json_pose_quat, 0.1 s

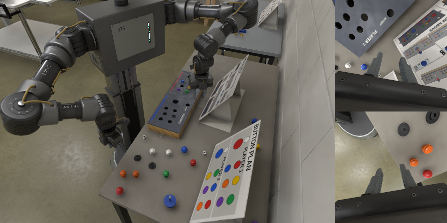R 348 -302 116, 0 0 -100, 98 18 0, 40. L 401 181 202, 0 1 -100, 48 88 1, 40. Base. Camera 940 -456 907, -56 44 -70, 63 78 -1
{"right": {"position": [0.348, -0.302, 0.116], "rotation": [0.001, -0.639, -0.769, 0.000], "gripper": 0.040}, "left": {"position": [0.401, 0.181, 0.202], "rotation": [0.001, 0.246, 0.969, 0.003], "gripper": 0.040}, "base": [0.000, 0.000, 0.000]}

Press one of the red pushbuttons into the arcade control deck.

{"right": {"position": [0.384, -0.311, 0.107], "rotation": [0.001, -0.639, -0.769, -0.001]}, "left": {"position": [0.402, 0.180, 0.202], "rotation": [0.001, -0.028, 1.000, 0.002]}}
